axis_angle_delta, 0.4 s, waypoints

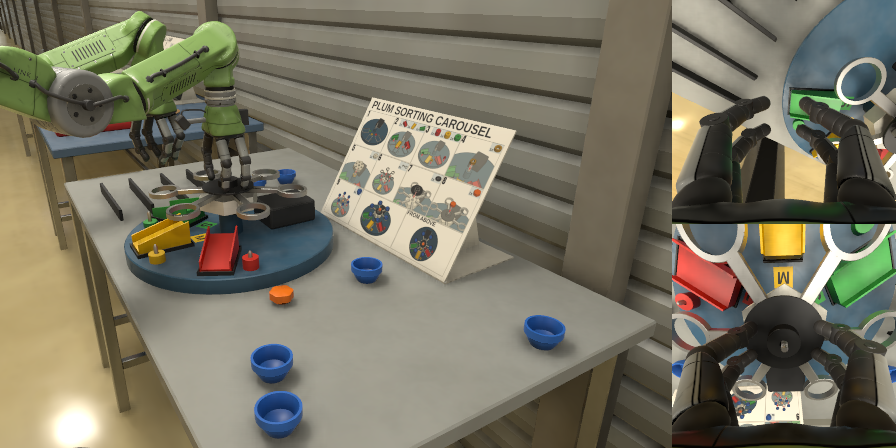R 533 -2 148, 0 0 -100, 0 100 0, 61, tips 18 -36 146, 18 41 146, -18 42 146, -18 -42 146. L 455 198 162, 0 0 -100, 51 -86 0, 31, tips 19 24 147, 18 -23 146, -18 -24 147, -18 23 147. Base. Camera 159 -1019 489, 49 78 -39, 85 -53 0

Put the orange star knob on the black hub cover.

right position: -1.5 -4.9 3.2; rotation: 0.00 -0.01 1.00 13.5; gripper: 6.7; thumb: 0.0 -0.5 0.0; index: 0.0 0.0 0.1; middle: 0.0 -0.1 0.1; ring: 0.0 0.1 0.1
left position: 0.0 0.1 0.0; rotation: 1.00 0.06 -0.03 0.1; gripper: 3.1; thumb: 0.0 0.1 0.0; index: 0.0 0.0 0.0; middle: 0.0 0.0 0.0; ring: 0.0 0.0 0.0
base: 0.0 0.0 0.0
